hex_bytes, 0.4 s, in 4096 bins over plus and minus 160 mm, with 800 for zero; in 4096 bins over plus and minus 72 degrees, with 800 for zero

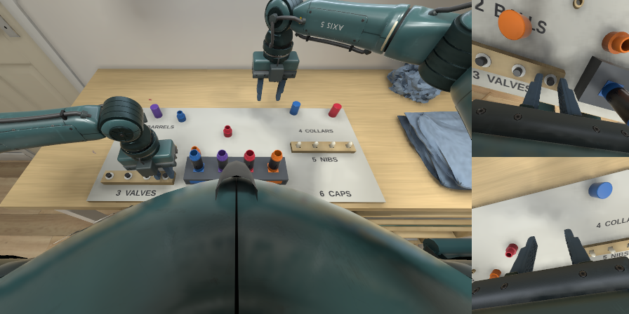R 99 360 452, 0 100 0, 100 0 0, 46. L -194 436 225, 1 100 1, 100 -1 9, 26. Base. Head 0 57. Camera 481, 0 84 54, 100 0 0

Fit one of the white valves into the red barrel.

800800800800800800944800803804800800800FF4800800800800800
